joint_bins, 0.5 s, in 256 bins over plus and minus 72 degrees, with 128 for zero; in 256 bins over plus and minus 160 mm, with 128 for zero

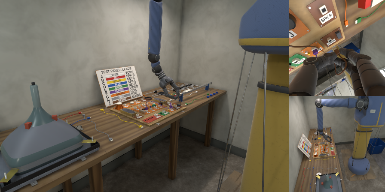R joints 5 95 -98 95 -15 36 -74, -52 -694 824, -25 59 -77, -86 24 45, 0, tips 0 -10 176, 15 15 179, -15 0 174. Torso joints 921. Base. Camera 960 195 1232, -59 -75 -29, -78 62 0

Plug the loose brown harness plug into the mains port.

128 123 129 121 126 131 128 0 128 128 128 128 128 128 128 128 128 128 128 128 128
